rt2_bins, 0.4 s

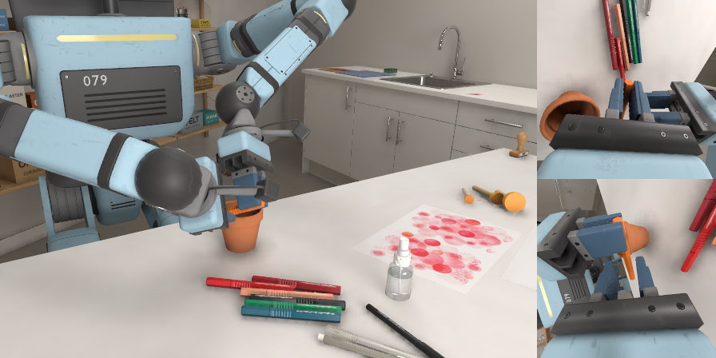R 686 -13 1027, -55 63 -54, 59 -16 -79, 30. L 688 44 1024, 58 -17 -79, 42 -77 47, 13. Camera 1265 -285 1301, -80 50 -34, 52 85 1

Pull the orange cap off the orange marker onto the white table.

0 116 142 115 128 128 128 174 128 128 128 128 128 128 254
